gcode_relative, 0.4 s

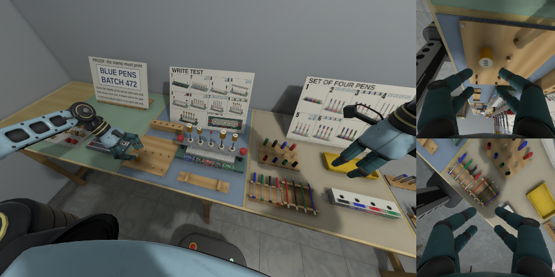R 391 -277 258, 0 0 -100, 76 -65 0, 30, tips 19 -23 131, 19 23 131, -19 24 131, -19 -23 131. L 371 414 74, 5 -50 -87, 100 9 0, 42, tips 18 30 131, 19 -29 131, -19 -29 131, -19 29 131. Base. Head 15 50. Camera 127 21 566, 62 17 -77, 26 -97 0

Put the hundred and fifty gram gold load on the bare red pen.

T1 G91 G1 X0.0 Y0.0 Z0.0 A0.0 B0.0 C0.0 S30.2
T2 G91 G1 X0.1 Y-0.1 Z-24.9 A0.0 B-0.3 C-0.1 S42.9
